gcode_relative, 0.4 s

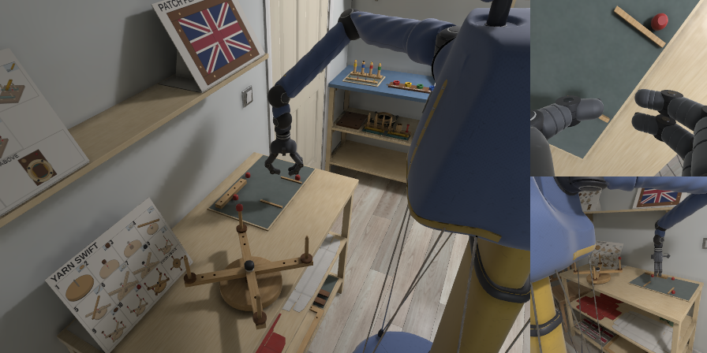R 639 -379 125, -1 0 -100, -96 -29 1, 33, tips 0 -28 158, 15 27 160, -15 27 160. Base. Camera 282 994 1112, 25 -78 -58, -96 -28 -4

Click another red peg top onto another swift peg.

G91 G1 X-21.0 Y-90.1 Z-38.6 A0.2 B-0.5 C-9.7 S32.7
